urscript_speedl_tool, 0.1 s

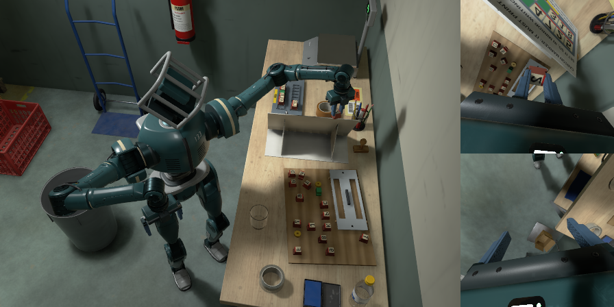R -262 1214 712, 0 100 0, 85 0 52, 110. L 437 1219 1265, 3 100 0, 95 -3 31, 25. Base. Camera 1560, -2 76 65, 100 3 0

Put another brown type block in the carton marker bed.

speedl(in_tool([0.000, 0.000, 0.000, 0.00, 0.00, 0.00]), a=5) # right
rq_move(0) # right
speedl(in_tool([0.000, 0.000, 0.000, 0.00, 0.00, 0.00]), a=5) # left
rq_move(255) # left
set_base([-0.046, 0.059, 0.23])
